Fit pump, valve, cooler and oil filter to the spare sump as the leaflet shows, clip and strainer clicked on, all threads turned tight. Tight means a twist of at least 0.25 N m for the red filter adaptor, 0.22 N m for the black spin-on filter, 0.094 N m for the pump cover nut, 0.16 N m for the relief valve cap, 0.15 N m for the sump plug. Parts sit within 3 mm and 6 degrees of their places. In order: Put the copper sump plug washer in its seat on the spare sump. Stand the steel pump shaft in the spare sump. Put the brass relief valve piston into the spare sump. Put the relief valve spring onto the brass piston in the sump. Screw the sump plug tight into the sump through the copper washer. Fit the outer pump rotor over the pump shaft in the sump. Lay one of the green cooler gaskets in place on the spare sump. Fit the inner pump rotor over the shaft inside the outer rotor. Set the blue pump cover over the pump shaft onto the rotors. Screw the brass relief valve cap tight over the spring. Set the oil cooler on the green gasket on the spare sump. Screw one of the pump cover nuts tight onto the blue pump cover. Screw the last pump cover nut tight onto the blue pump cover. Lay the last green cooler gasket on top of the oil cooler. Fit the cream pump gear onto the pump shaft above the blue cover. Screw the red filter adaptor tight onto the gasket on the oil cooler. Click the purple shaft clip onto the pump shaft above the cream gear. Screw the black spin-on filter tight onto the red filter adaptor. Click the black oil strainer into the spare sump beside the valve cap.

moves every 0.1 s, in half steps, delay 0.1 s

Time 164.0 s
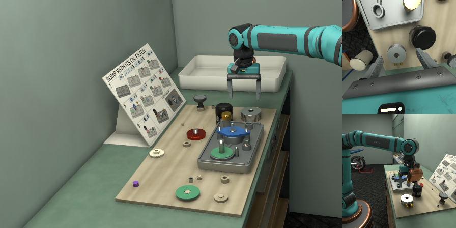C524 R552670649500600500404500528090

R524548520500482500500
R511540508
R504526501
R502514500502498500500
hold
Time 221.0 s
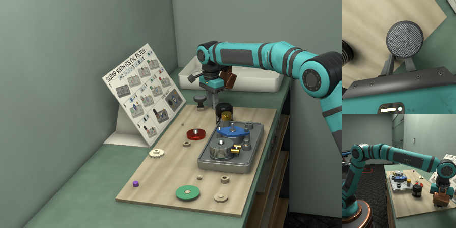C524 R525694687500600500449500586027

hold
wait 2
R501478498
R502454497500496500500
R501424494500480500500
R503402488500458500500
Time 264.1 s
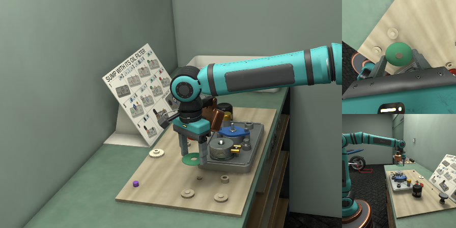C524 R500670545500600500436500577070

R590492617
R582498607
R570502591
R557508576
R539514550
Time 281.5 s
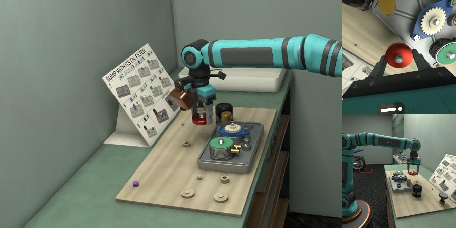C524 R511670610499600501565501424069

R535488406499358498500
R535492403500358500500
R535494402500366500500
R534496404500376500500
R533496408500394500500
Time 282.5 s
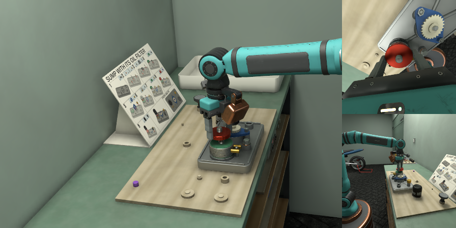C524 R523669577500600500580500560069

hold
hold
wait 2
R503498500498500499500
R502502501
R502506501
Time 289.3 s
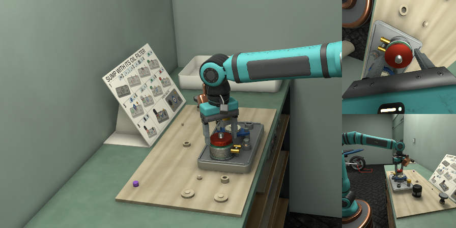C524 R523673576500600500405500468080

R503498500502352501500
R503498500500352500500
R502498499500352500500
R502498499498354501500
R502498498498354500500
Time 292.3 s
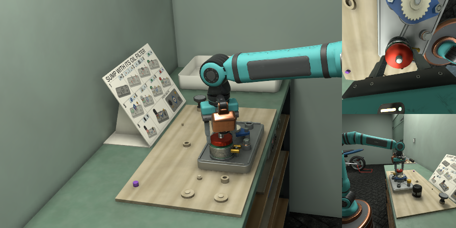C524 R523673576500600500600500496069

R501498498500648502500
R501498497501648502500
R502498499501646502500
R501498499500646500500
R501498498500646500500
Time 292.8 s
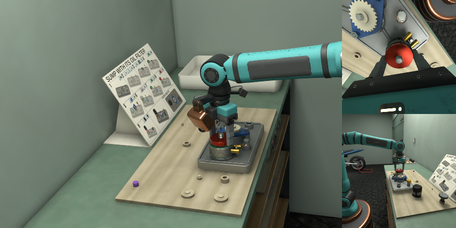C524 R523673576500600500552500415069

R501498498500648500500
R500498498500648500500
R500498498500648500500
R500498500500646500500
R500498500500646500500
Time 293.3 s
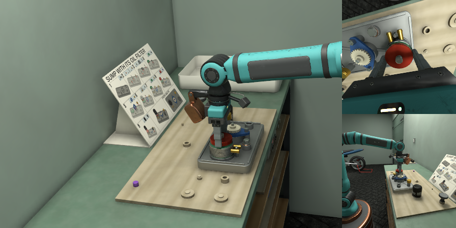C524 R523673576500600500458500409069

R500498500500646500500
R500498500500648500500
R500498500500648500500
R500498500500648500500
R500498500500646500500
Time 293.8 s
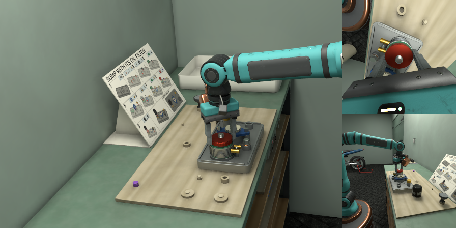C524 R523674576500600500401500484069

R502498500500646500500
R502498500500646500500
R502498499500648500500
R502498499500648500500
R501498499500648500500
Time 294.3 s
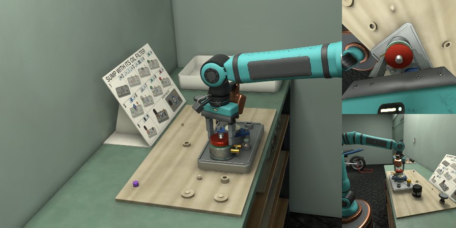C524 R523674576500600500431500572069

R501498498500646500500
R503498499500640500500
R502498498500604500500
hold
hold
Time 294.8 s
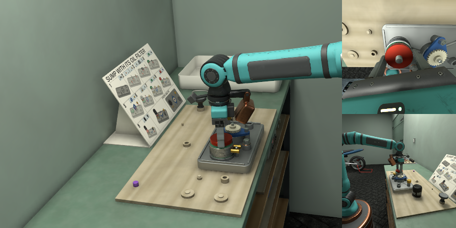C524 R523674576500600500511500599069

R502498500
hold
hold
R502498499500458500511
R502498499500414500500
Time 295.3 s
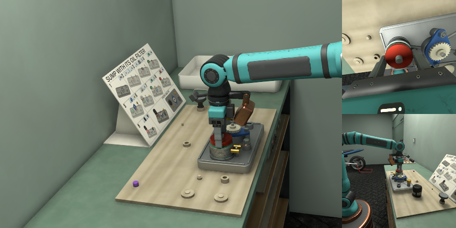C524 R523674576500600500528500596069

R502498499500376500500
R502498498500360500500
R502498498500356500500
R500498498500354500500
R501498498500354500500
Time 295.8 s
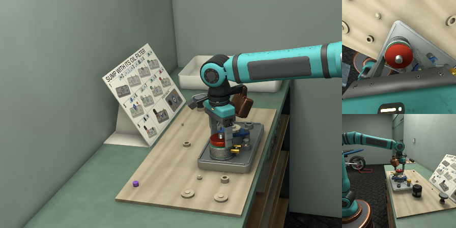C524 R523674576500600500450500587080

R501498498500354500500
R501498499500354500500
R502496499501354502500
R502496499501354502500
R502496498500354502500
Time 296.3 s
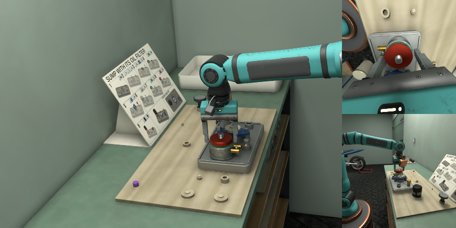C524 R523674576500600500401500517080

R502498498500354500500
R502498498500354500500
R503498499500354500500
R503498499500354500500
R501498499500352500500
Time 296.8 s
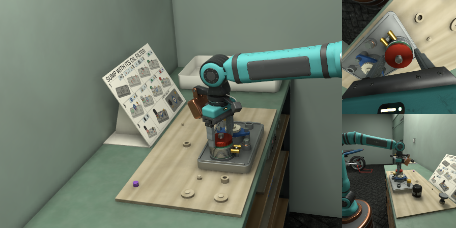C524 R523674576500600500438500422080

R502498499500352500500
R502498499500354500500
R502498500500354502500
R502498498500354502500
R502498498500354500500
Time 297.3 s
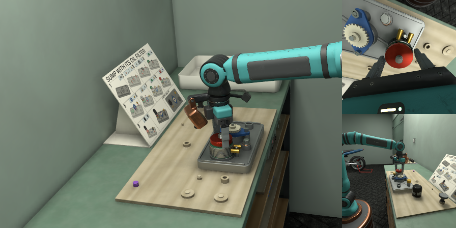C524 R523674576500600500530500405080

R501498498500354500500
R501498498500354500500
R501498499500354500500
R502496499500354500500
R502496499500352500500
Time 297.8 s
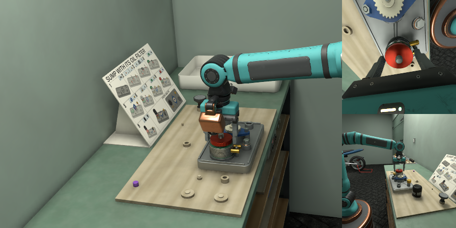C524 R523674576500600500592500462080

R502496500500352500500
R502498500500354500500
R502498498500360500500
R501498498501398498500
R501498498501438498500
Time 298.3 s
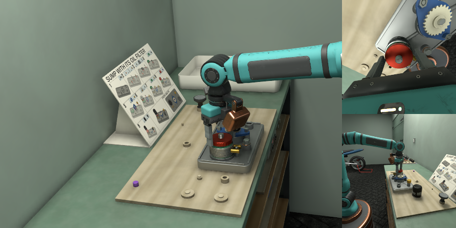C524 R523674576500600500579501562080

hold
hold
hold
hold
R502498499500544500460
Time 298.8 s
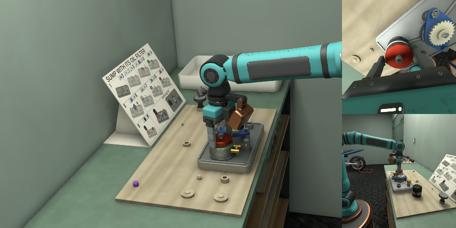C524 R523674576500600500566500575080

R502498499500588500460
R501498499501626501460
R501498498502640501490
R501498498500644500490
R501498498499646502490
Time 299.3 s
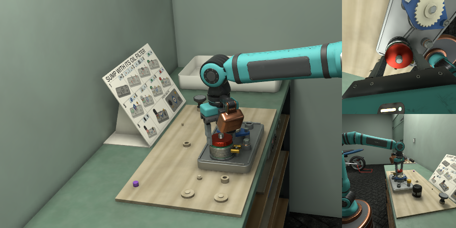C524 R523674576500600500597500523069

R500498498500646502500
R502498498500646502500
R501498498501646502500
R502498499501646502500
R502498499501648502500
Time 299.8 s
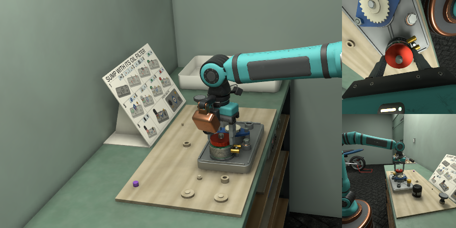C524 R523674576500600500574500433069

R501498499501648501500
R501498498502648501500
R501498498502646501500
R500498498500646500500
R500498500500646500500
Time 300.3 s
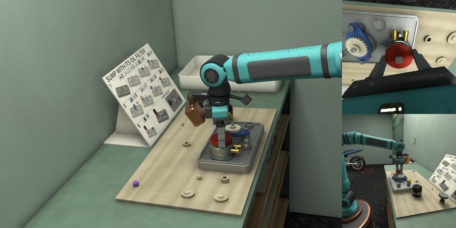C524 R523674576500600500495500400069

R500498500500646500500
R500498500500646500500
R500498500500646500500
R501498499500648500500
R501498498500648500500
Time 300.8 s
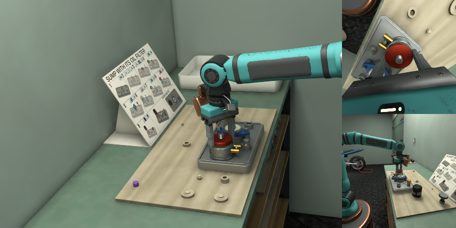C524 R523674576500600500415500448069

R500498500500648500500
R500498500500646500500
R502498500500646500500
R502498500500646500500
R502498499500646500500
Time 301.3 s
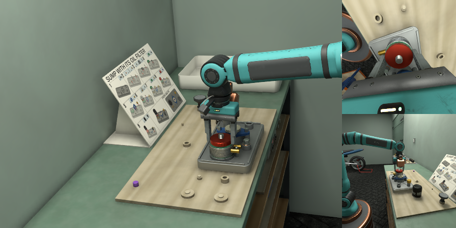C524 R523674576500600500414500550069

R502498499500646500500
R501498499500646500500
R501498498500646500500
R503498499500640500500
R502498498500604500500
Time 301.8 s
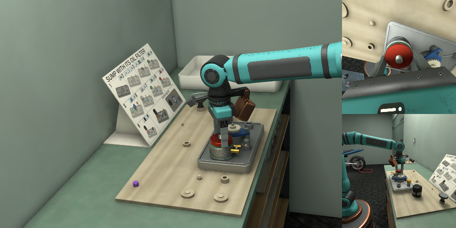C524 R523674576500600500493500600069

R502498500500562500500
hold
hold
hold
hold
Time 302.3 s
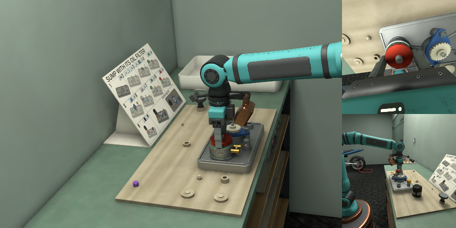C524 R523674576500600500529500596069

R502498499500456500511
R502498499500412500500
R502498499500376500500
R502498498500360500500
R502498498500356500500
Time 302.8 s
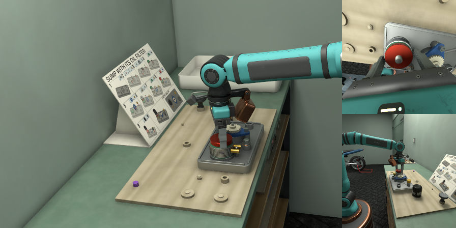C524 R523674576500600500486500599080

R500498498500354500500
R501498498502354501500
R501496498502352501500
R501496499501352501500
R502496499500352500500
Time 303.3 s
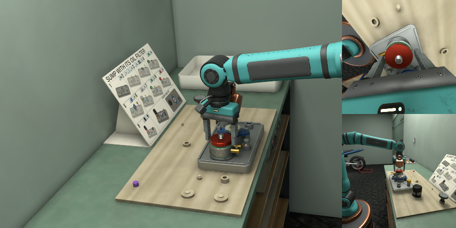C524 R523674576500600500411500545080

R502498499500354500500
R502498498500354500500
R502498498500354500500
R502498498500354500500
R503498499500352500500
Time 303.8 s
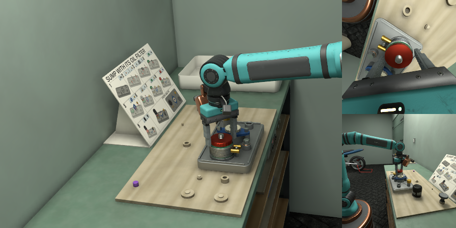C524 R523674576500600500413500451080

R503498500500352500500
R501498499500352500500
R502498499501354502500
R502498499501354502500
R502498498500354500500
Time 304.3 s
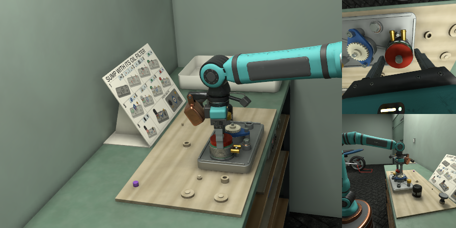C524 R523674576500600500492500400080

R502496498500354500500
R500498498500352500500
R501498498500352500500
R503498499500352500500
R501498499500354500500
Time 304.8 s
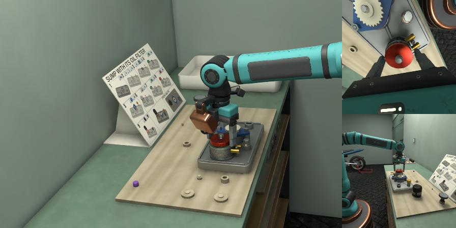C524 R523674576500600501578501438080

R502498499499354498500
R502498499499354498500
R502498500500354500500
R502496500500352500500
R502496498500360500500
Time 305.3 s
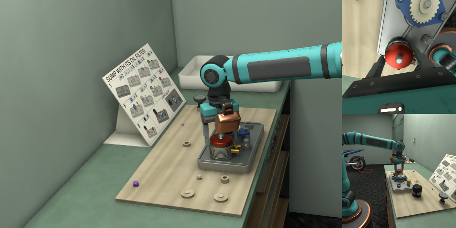C524 R523674576500600500598500520080

R501496498500396500500
R501498498
R501498499500474500500
hold
hold
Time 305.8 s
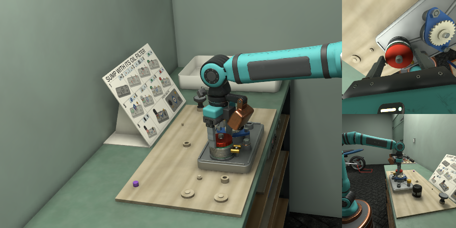C524 R523674576500600500565500576080

hold
R502498499500544500460
R502498499500588500460
R501498499500624500460
R501498498500640500490
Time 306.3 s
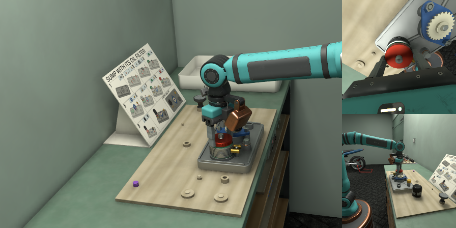C524 R523674576500600500582500558070

R501498498500644500490
R501498498500646500490
R502498498500648500500
R502498498500648500500
R502498500500648500500
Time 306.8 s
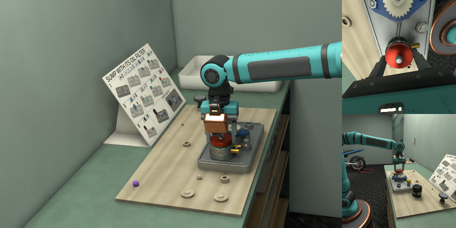C524 R523674576500600500597500476070

R502498499500646500500
R502498499500646500500
R501498499500646500500
R501498498500648500500
R501498498500648500500
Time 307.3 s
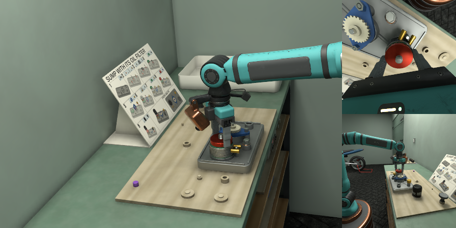C524 R523674576500600500525500403070

R500498498500648500500
R500498498500646500500
R502498500500646500500
R502498499500646500500
R502498499500648500500
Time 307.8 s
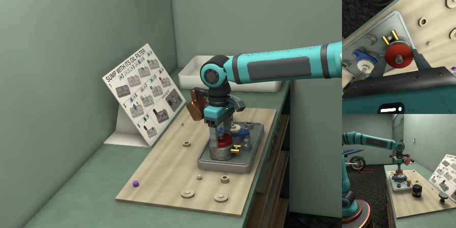C524 R523674576500600500434500425070

R501498499500648500500
R501498498500648500500
R501498498500646500500
R500498498500646500500
R502498500500646500500
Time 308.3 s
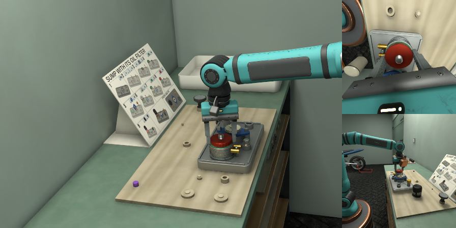C524 R523674576500600500401500513070

R502498500500648500500
R502498499500648500500
R502498499500648500500
R501498499500648500500
R501498498500646500500
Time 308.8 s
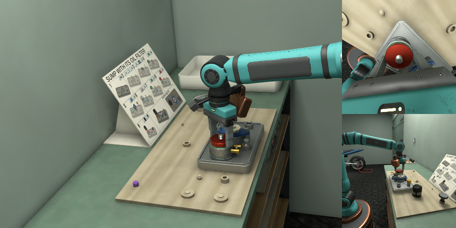C524 R523674576500600500456500590070

R501498498500640500500
R502498498500604500500
hold
hold
hold
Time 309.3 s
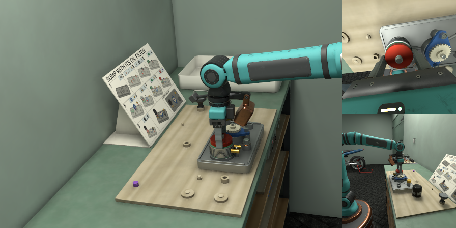C524 R523674576500600500527500596070

R502498499
hold
R502498499500492500511
R502498499500456500500
R501498498500410500500
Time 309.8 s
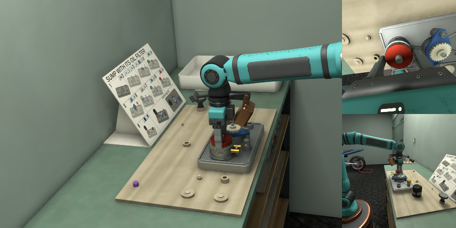C524 R523674576500600500527500596081

R501498498500374500500
R502498498500356500500
R502498498500350500500
R500498500500348500500
R501496498500348500500
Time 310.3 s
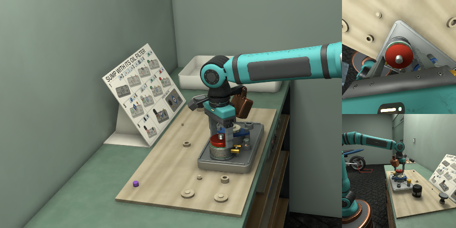C524 R523674576500600500447500585081

R501496498500348500500
R502498499501346502500
R502498499501346502500
R502498499501346502500
R502498500500348500500
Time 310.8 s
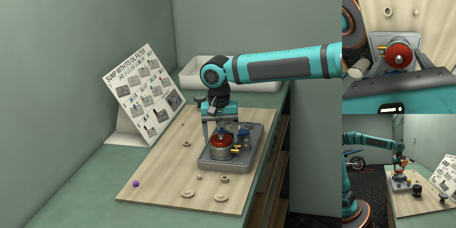C524 R523674576500600500400500500081

R502498498500348500500
R503498499500348500500
R501498498500346500500
R501496498500346500500
R502496499500346500500
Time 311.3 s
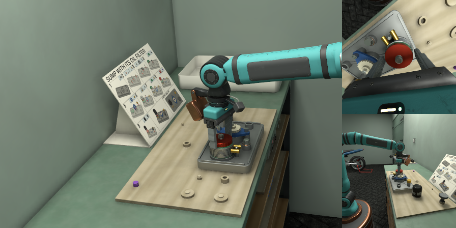C524 R523674576500600500448500415081

R502498499500354500500
R502498500500392500500
hold
hold
R502498498500492502500
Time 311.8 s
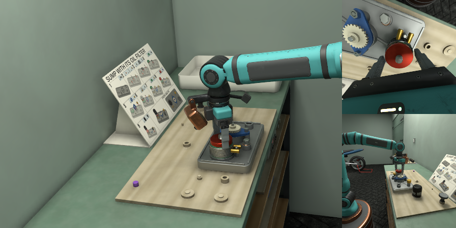C524 R523674576500600500521500402081

hold
hold
R502496499500500500500
R500498498500508500460
R500498498500544500460
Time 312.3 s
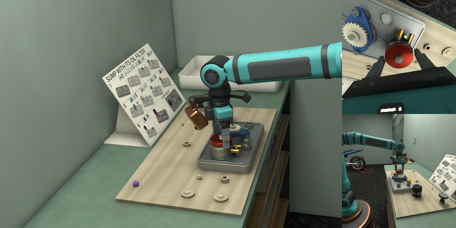C524 R523674576500600500523500403081

R500498498500586500460
R502498498500620500490
R502498498500638500490
R502498500500644500490
R502498499500646500500
